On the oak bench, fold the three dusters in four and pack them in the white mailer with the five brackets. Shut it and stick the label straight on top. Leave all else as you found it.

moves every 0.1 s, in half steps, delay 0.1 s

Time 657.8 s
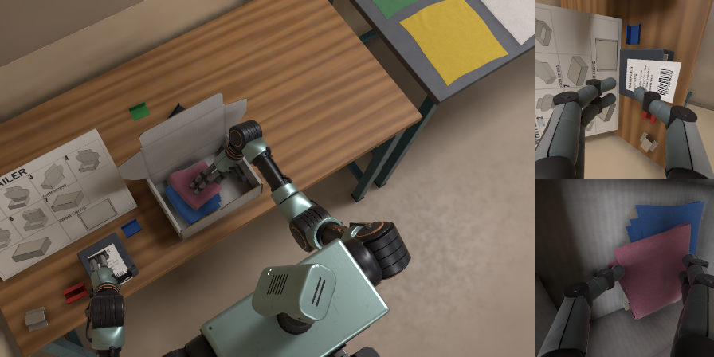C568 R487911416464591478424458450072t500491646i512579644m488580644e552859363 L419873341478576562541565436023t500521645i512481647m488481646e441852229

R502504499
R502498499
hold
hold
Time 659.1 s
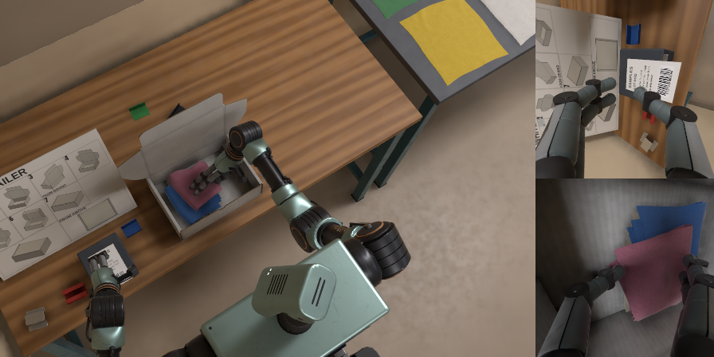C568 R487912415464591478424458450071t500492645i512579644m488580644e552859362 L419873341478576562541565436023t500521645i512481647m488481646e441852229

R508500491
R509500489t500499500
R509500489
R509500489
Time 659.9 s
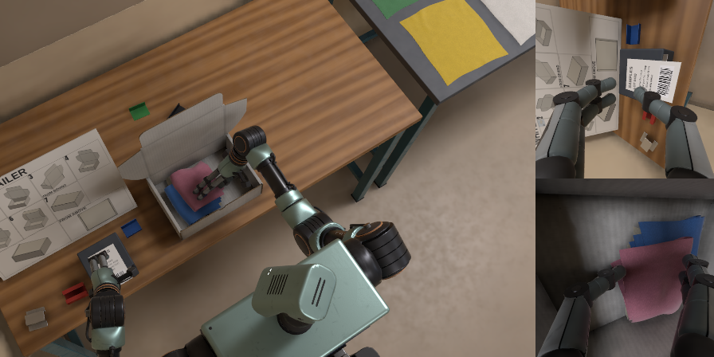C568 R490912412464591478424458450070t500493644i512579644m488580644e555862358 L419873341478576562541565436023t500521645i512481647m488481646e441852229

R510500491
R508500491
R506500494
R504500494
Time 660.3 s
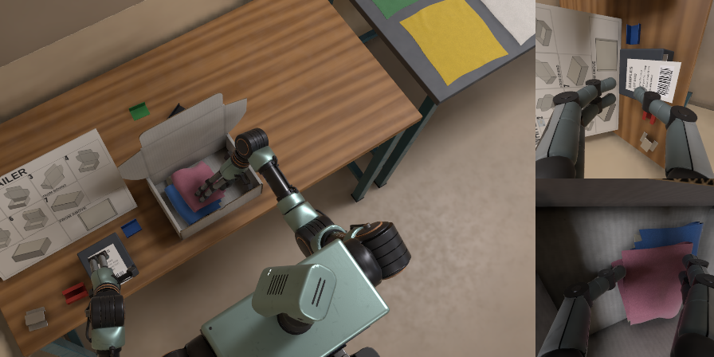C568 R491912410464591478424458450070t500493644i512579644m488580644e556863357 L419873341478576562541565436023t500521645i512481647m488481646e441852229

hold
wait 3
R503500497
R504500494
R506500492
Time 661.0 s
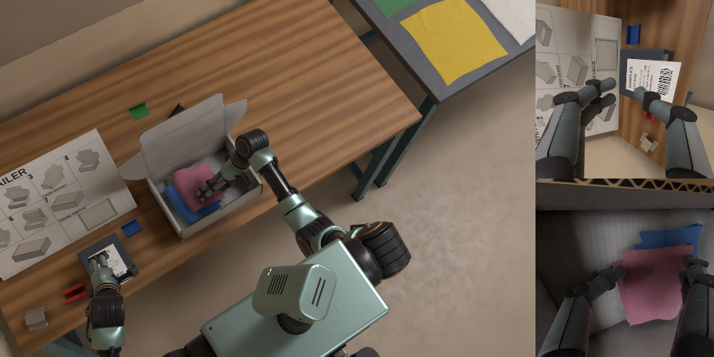C568 R491912410464591478424458450069t500493644i512579644m488580644e556863356 L419873341478576562541565436023t500521645i512481647m488481646e441852229

R508500491
R508500491
R508500491
R506500494
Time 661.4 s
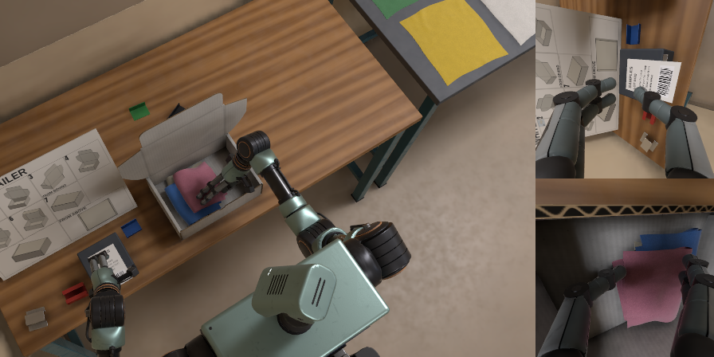C568 R492912408464591478424458450069t500493644i512579644m488580644e557864354 L419873341478576562541565436023t500521645i512481647m488481646e441852229

hold
hold
hold
R501494497
R501484497
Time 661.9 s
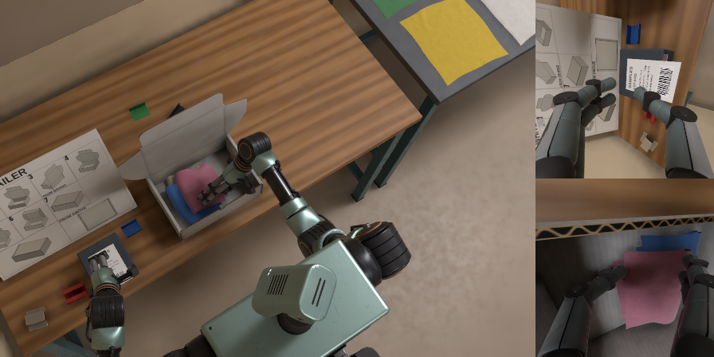C568 R493912407464591478424458450069t500493644i512579644m488580644e558864354 L419873341478576562541565436023t500521645i512481647m488481646e441852229

R499468498500502500500
R498454501501506497500
R494444500503508497500
R491438497503510497500
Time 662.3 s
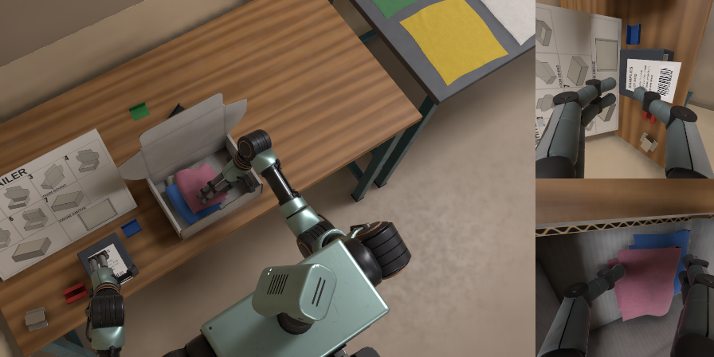C568 R493907407465591479423459451071t500492645i512579644m488580644e557864354 L419873341478576562541565436023t500521645i512481647m488481646e441852229

R488440496501516497500
R489450497497522497500
R491456497493526498500
R491460499492528501500
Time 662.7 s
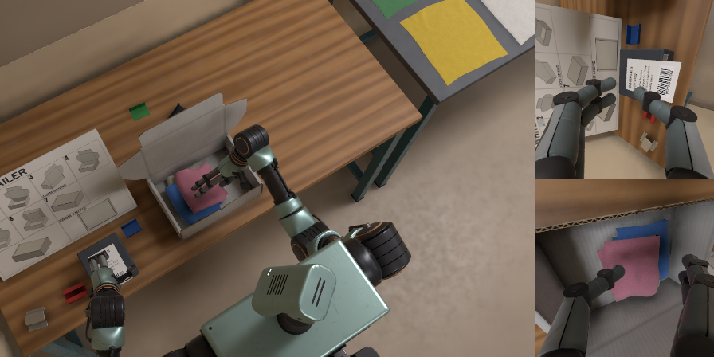C568 R490895407465592484417461460071t500492645i512579644m488580644e553863353 L419873340478576562541565436023t500521645i512481647m488481646e441852229

R493462498490528503500
R493466498489528506500
R493474498489526506500
R495480497491524505500
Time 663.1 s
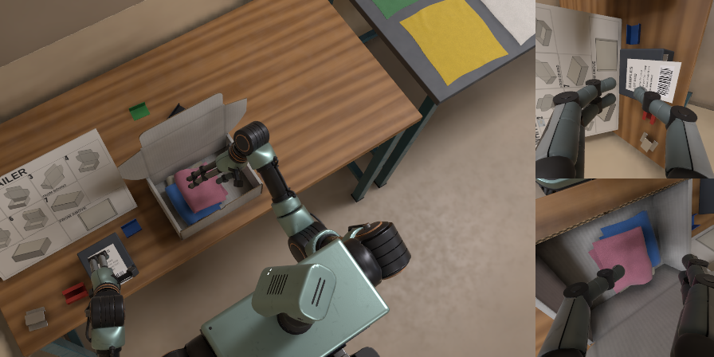C568 R488887407459590485411457483071t500492645i512579644m488580644e552863353 L419873341478576562541565436023t500521645i512481647m488481646e441852229

R497488499494516502500
R499494498496510501500
R500496500
hold
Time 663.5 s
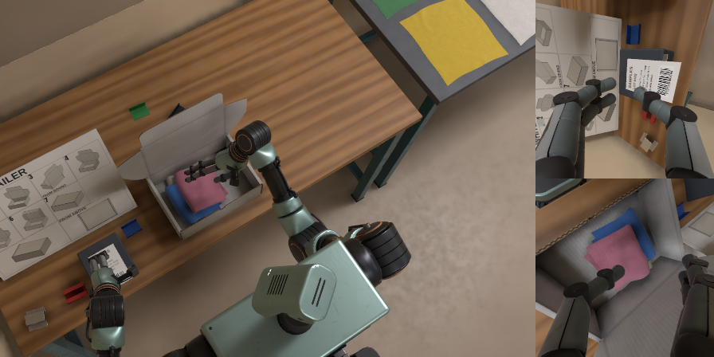C568 R486885406456589486411455495071t500492645i512579644m488580644e552863353 L419873341478576562541565436023t500521645i512481647m488481646e441852229

hold
hold
R502494499 L502494499
R502484499e500484500 L502482499e501486502
R502466499e500466500 L502466499e503468501
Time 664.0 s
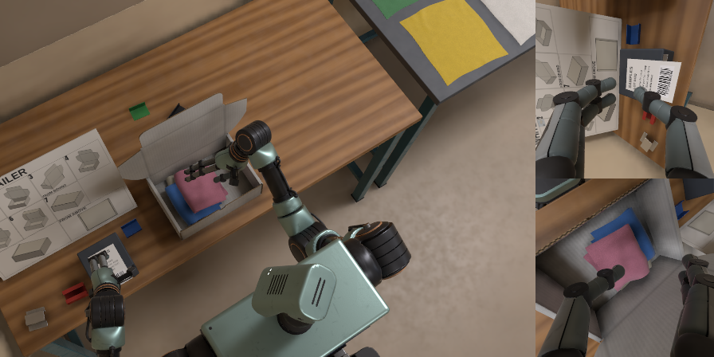C568 R486884407456589486411455494071t500492645i512579644m488580644e552863353 L419873341478576562541564436023t500521645i512481647m488481646e441852229

R502452499e498454501 L504450499e498454501
R503444497e497454503 L503444497e490452501
R503446497e497456503 L501446497e490454501
R502452499e499456503 L502454499e499458503
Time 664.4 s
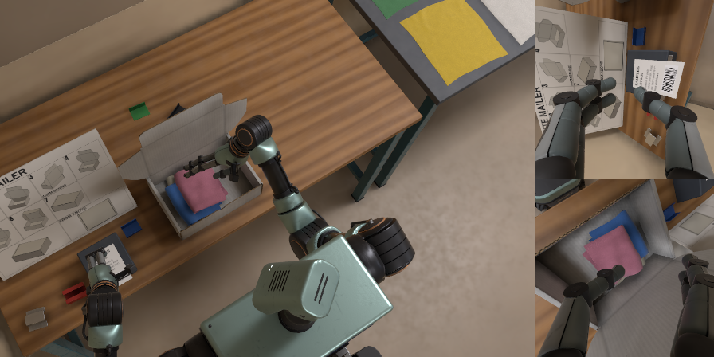C568 R486874407456589486411455494071t500492645i512579644m488580644e551852353 L419863340478576562541565436023t500521645i512481647m488481646e439841229

R502460499e501458502 L502460499e505462503
R502458499e501456502 L502456499e503460501
R504460499e500458500 L504458499e503460501
R504468499e502460499 L504466499e511466501
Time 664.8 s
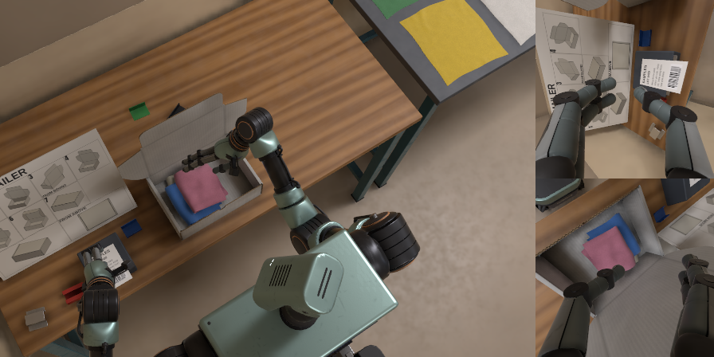C568 R486866407456589486411455494071t500492645i512579644m488580644e551846353 L419855341478576562541564436023t500521645i512481647m488481646e440834229

R502484499e504474499 Le513482502
hold
hold
R502496499
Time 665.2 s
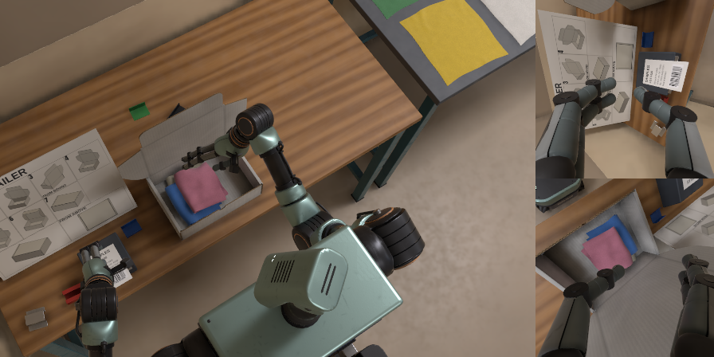C568 R486863407456589486411455494071t500492645i512579644m488580644e552840352 L419851341478576562541564436023t500521645i512481647m488481646e442829229

hold
Rt500490500i500491502m500491502 Lt500503500i500496500m500496500
R504498501500504500500i500483502m500483502 L502498499498500501500t500511500i500489500m500489500
R505502503499508498500t500491501i500484502 L503502503496502499500t500510500
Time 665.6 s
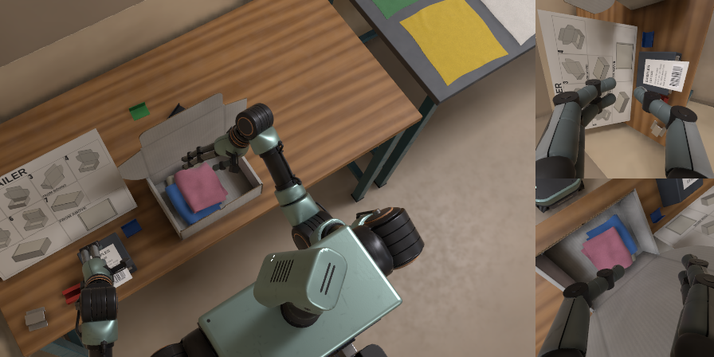C568 R486862407456589486411455495070t500487645i512574646m488574646e552840352 L419851341478576561541564436026t500522646i512479647m488479646e442830230

R508506506498514494500i500487500m500488500 L504510511493506498500
R509510508496520493500i500488500m500488500 L506516517489508497500
R510514511495526491500i500488500m500488500 L507520523487508498500
R513516513494530489500i500488500m500488500 L509524527484510497500
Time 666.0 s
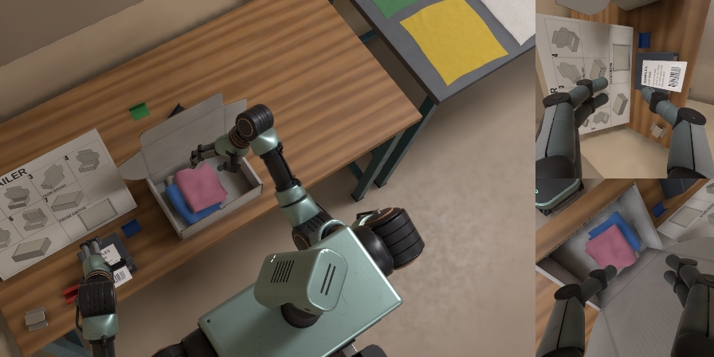C568 R487864408458590490409459506059t500481646i512556646m488557647e552841352 L420854343481580557539560430044t500531646i512470647m488470646e449838240

R514516512494530489500i500488500m500488500 L509526529482512497500
R514518512494532489500i500488500m500488500 L509526527482512495500
R513518513494532489500i500488500m500488500 L509526527482512495500
R513516513494532489500i500488500m500488500 L507526527482512497500
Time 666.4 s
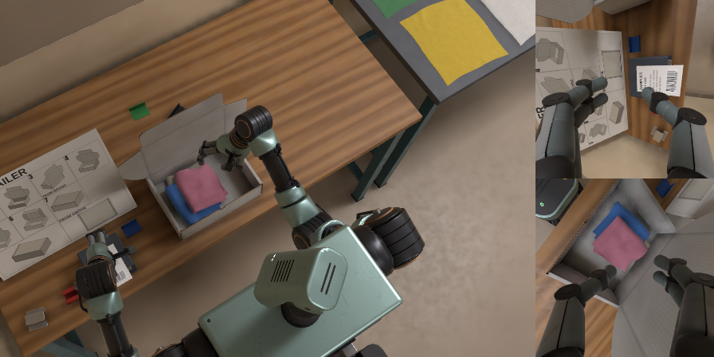C568 R490868411463593494409466525046t500481646i512543646m488544647e552841352 L421859348487586550535551421044t500531646i512470647m488470646e456844253

R513516513494532489500i500488500m500488500 L509526527482512497500
R513516513494532489500i500488500m500488500 L509526527482510497500
R513516513494532489500i500488500m500488500 L509526527482510495500
R511516513495530491500i500489500m500488500 L509524527484510495500
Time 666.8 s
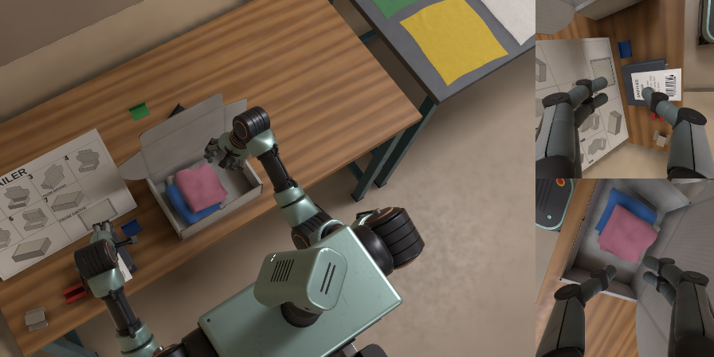C568 R492872414470595497416475548032t500481646i512530647m488530647e551840352 L423866354493592539529539413044t500531646i512470647m488470646e462846269

R511516515494532489500t500505498i500498499m500498499 L507526527484512497500
R513516515494532489500t500500499i500498500m500498500 L507526527482512497500
R513516513496532489500t500503499i500498500m500497500 L507526527482512497500
R513518513496532489500t500508497i500492498m500491498 L509526527482512497500
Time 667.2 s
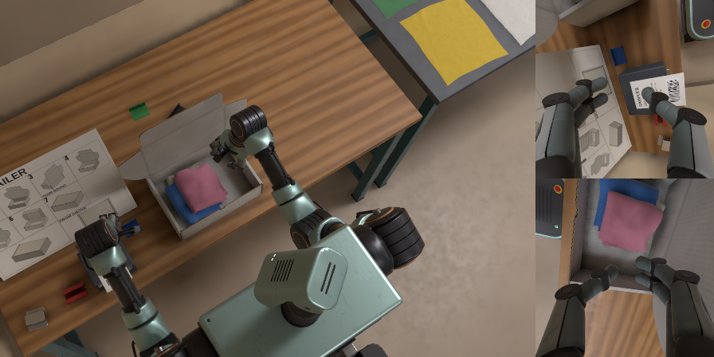C568 R495876417477597499427483567022t500483645i512522646m488522646e551840354 L424872360499596528522527406044t500531646i512470647m488470646e464845281

R511516513494532489500t500515494i500487496m500487496 L509526527484512497500
R513516513494532489500t500496501i500499500m500499500 L507524527484510497500
R513516513494532489500i500503502 L507526527482510497500
R513516515494532489500 L509526527482512497500
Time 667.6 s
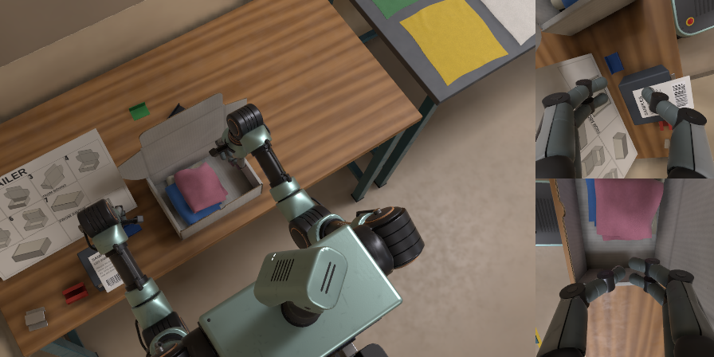C568 R497880420485599500444491582004t500492642i512513644m488513644e550839356 L426877366503599515515515402044t500531646i512470647m488470646e465842292

R511514513495528491500 L508522525486510496500
R509512510497524490500 L507520521489508497500
R508508506498518492500 L504514513491506499500
R505504503499512496500 L504508507493504498500
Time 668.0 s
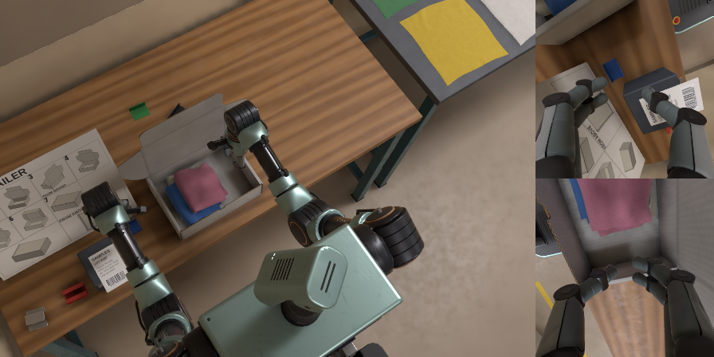C568 R500883423492600498462498592020t500481645i512518646m488517646e549837359 L427883371506600504508503400044t500531646i512470647m488470646e464838302

hold
L502500499
hold
hold
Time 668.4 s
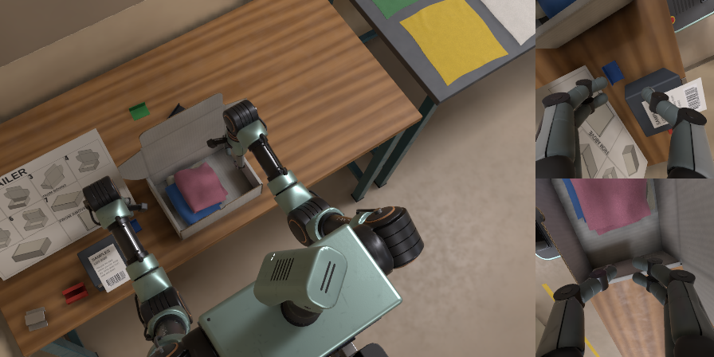C568 R500884424494600498467500594020t500481645i512518647m488517646e549837360 L427884372507600500506500400044t500531646i512470647m488470646e464837304

hold
hold
hold
L499496496
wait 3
B500503502
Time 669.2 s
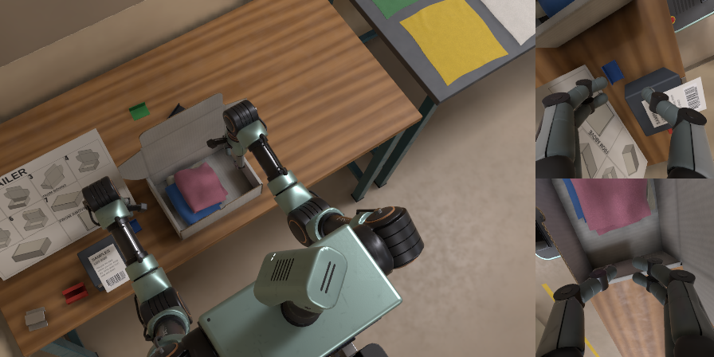C568 R500884424494600498467500594020t500481645i512518647m488517646e549837360 L427884372507600501506500400044t500531646i512470647m488470646e464837304

B501512510
B502527521
B503541531
B503552539
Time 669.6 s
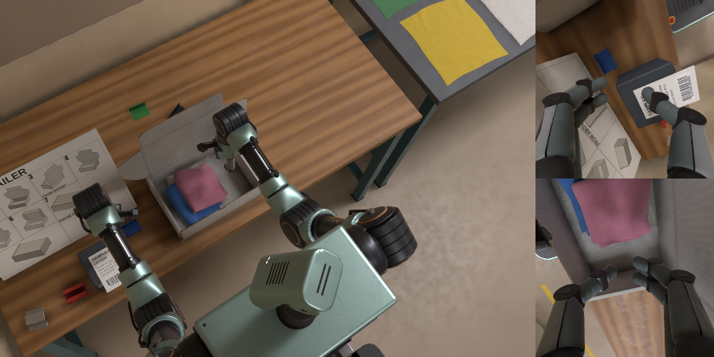C568 R490885420493600497463500593020t500481645i512518647m488517646e542837358 L419884365506600500510500400044t500531646i512470647m488470646e459837299

B503561547
R496496495 B502562548
B502560547
B502553541
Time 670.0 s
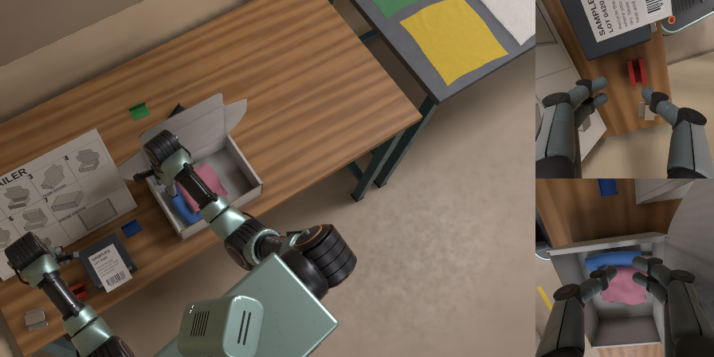C568 R443884395495600497449500586020t500481645i512518647m488517646e504837341 L382885330507600502525500403044t500531646i512470647m488470646e432837270

B503543534
B502531525
B501516513
hold
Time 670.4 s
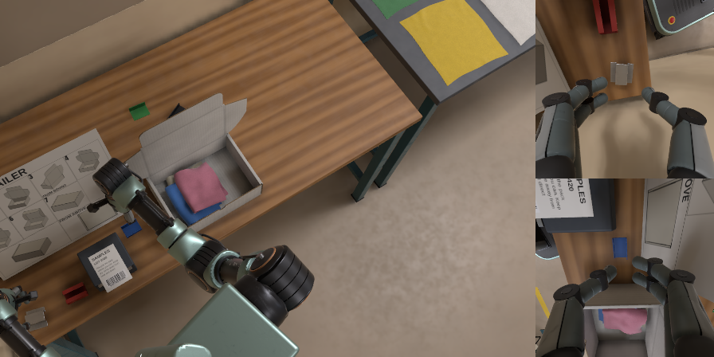C568 R423884380495600497443500582020t500481645i512518647m488517646e488837332 L367885310507600503532500405044t500531646i512470647m488470646e421837255

hold
L508496504
hold
hold
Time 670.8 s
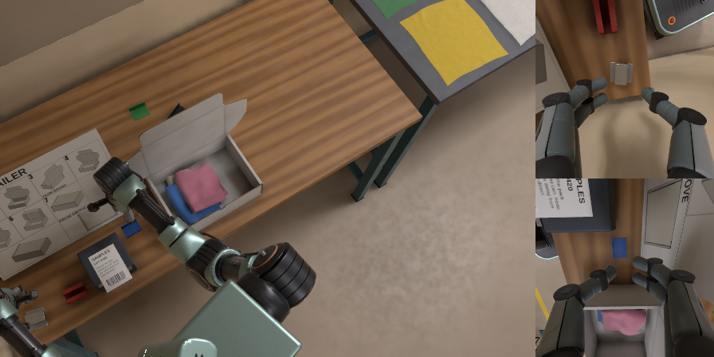C568 R425884382494600496443500582020t500481645i512518647m488517646e488837332 L369884312507600502532500405044t500531646i512470647m488470646e421837255

hold
hold
hold
hold
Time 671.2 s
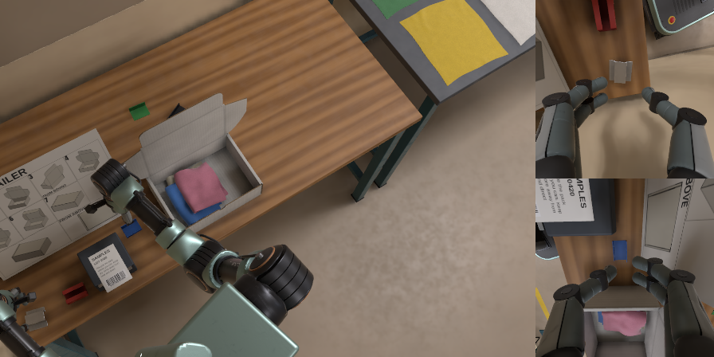C568 R424884381494600497443500582020t500481645i512518647m488517646e488836332 L367884311507600502532500405044t500531646i512470647m488470646e421837255

hold
R502502499 L502502499
R500508500 L500508500
R502518499 L499518503
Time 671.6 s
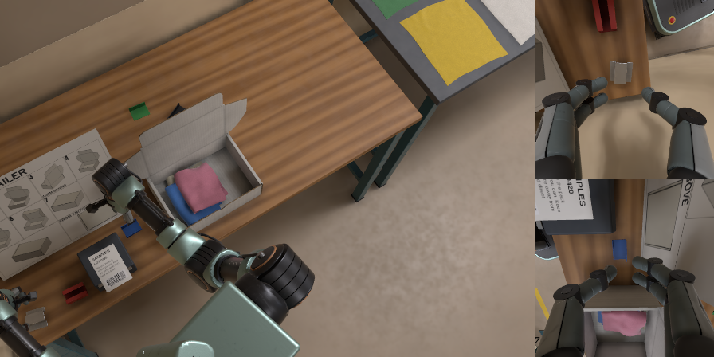C568 R424885381494600496443500582020t500481645i512518647m488517646e488836332 L368885312507600502532500405044t500531646i512470647m488470646e421837255

R503526501 L499528504
R503536503500502500500 L500536506
R501540504 L500540506
R503542501 L499542504
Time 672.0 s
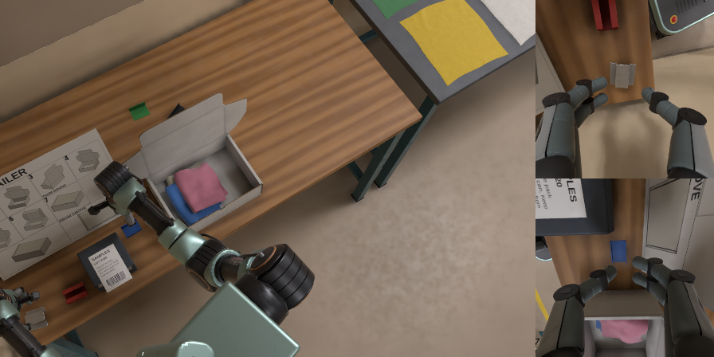C568 R424891382495600496444500583020t500481645i512518647m488517646e489837332 L367892313507600502532500405044t500531646i512470647m488470646e420836256

R503542501 L499542504500502500500
R503542501 L501542502
R503540501500502500500 L500540500
R502542499 L502542499
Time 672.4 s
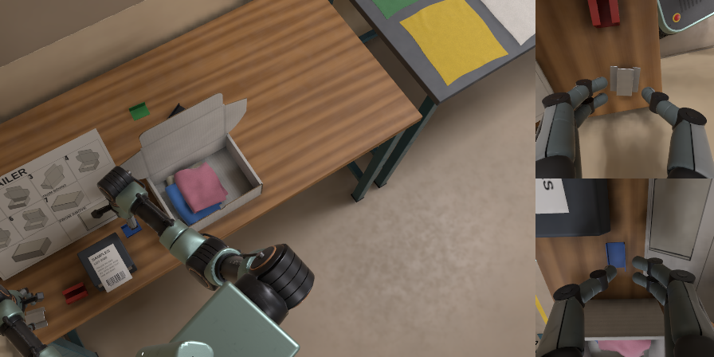C568 R424901382495600496444500583020t500481645i512518647m488517646e489836333 L367901314507600502531499405044t500531646i512470647m488470646e419836256

R501542497 L502542499
R501538497501500502500 L501538497
R502530499 L499530498
R502522499 L501522497
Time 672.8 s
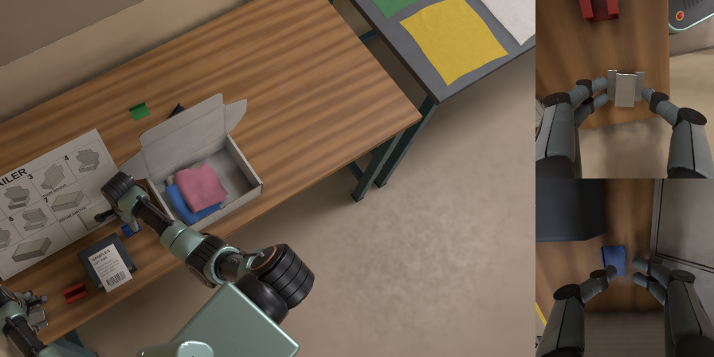C568 R424910382494600496445500583020t500481645i512518647m488517646e488836334 L367910314507600502531499405044t500531646i512470647m488470646e418835257

R501512497 L502514499
R501504497
hold
hold
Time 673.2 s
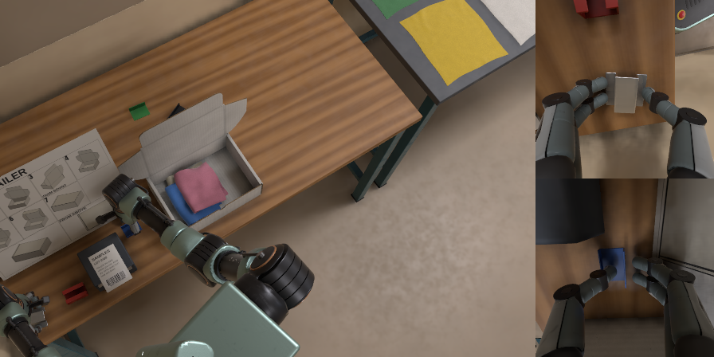C568 R424912382494600496445500583020t500481645i512518647m488517646e488835335 L367913314507600502531500405044t500531646i512470647m488470646e417834257

hold
Rt500504500i500496500m500497500 Lt500496500i500504500m500504500
Ri500495500m500496500 Lt500495500i500505500m500505500
Rt500505500i500495500 Lt500495500i500505500
Rt500504500i500495500m500496500 Lt500495500i500505500m500505500
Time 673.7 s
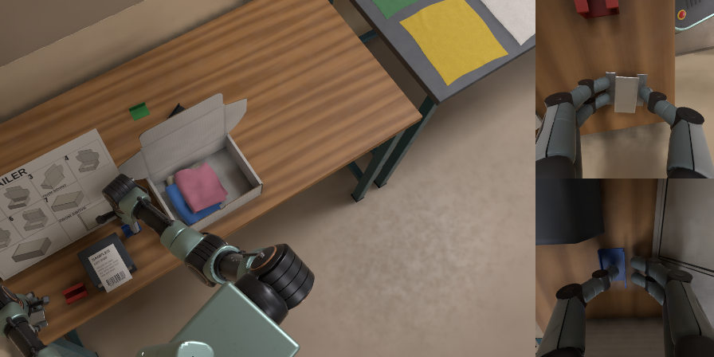C568 R424912382494600496445500583012t500485645i512514647m488514646e488835335 L367913314507600502531500405036t500527645i512474647m488474646e417834257

Rt500504500i500495500m500496500 Lt500495500i500505500m500505500
Rt500504500i500495500m500496500 Lt500495500i500505500m500505500
Rt500504500i500495500m500496500 Lt500495500i500505500m500505500
Rt500504500i500495500m500496500 Lt500498500i500505500m500505500
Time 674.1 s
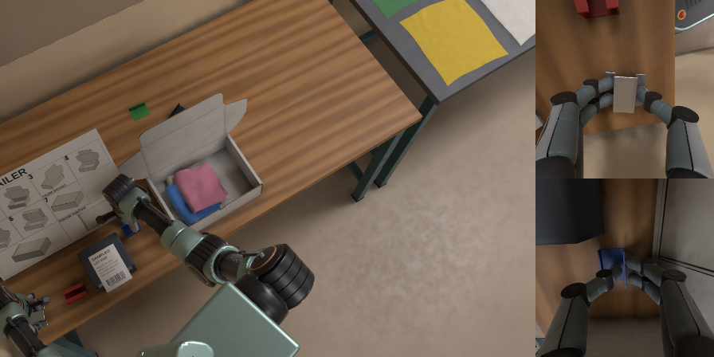C568 R424912382494600496445500583004t500489645i512509647m488511646e488835335 L367912314507600502531500405027t500522646i512479647m488478647e417834257

Rt500504500i500496500m500496500 Lt500497499i500502499m500502499
Rt500499500i500500499m500496500 Lt500491497i500506498m500506498
Rt500501499i500498499m500501500 Lt500485494i500510496m500509496
Rt500507497i500493497m500497498 Lt500484494i500511496m500511496
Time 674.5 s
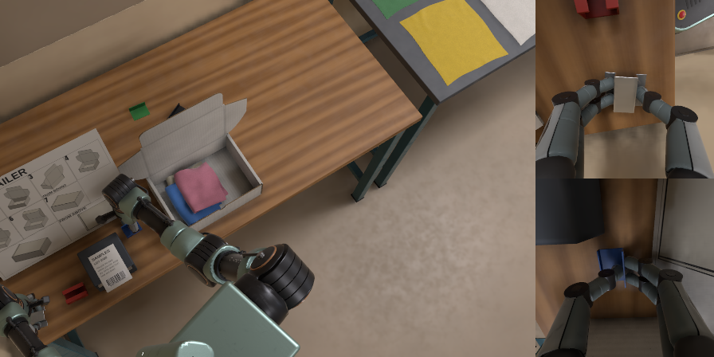C568 R424912382494600496445500583000t500490646i512507647m488508647e488835335 L367913314507600502531500405024t500521645i512480647m488480646e417834257

Rt500513494i500490496m500493496 Li500512496m500511496
Rt500515493i500488495m500489495
hold
hold
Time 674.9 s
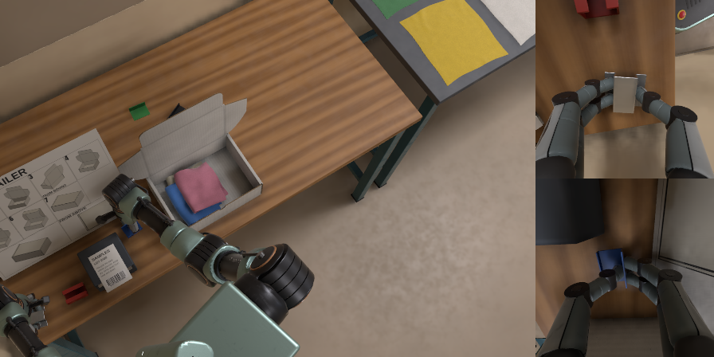C568 R424912382494600496445500583000t500492645i512506646m488507646e488835335 L367913314507600502531500405023t500520645i512480646m488480646e417834257

hold
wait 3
R501494497 L503490497
R501490497 L503480497
R501484497 L503464497501500502500
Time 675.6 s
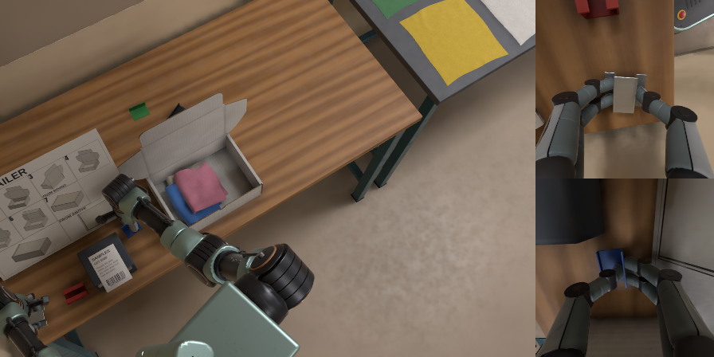C568 R424912382494600496445500583000t500492645i512506646m488507646e488835335 L367912314507600502531500405023t500520645i512480646m488480646e417834257

R502478499 L501452497
R501472497 L501446497500496500500
R501470497 L501450497500490500500
R501468497 L501456497500480500500
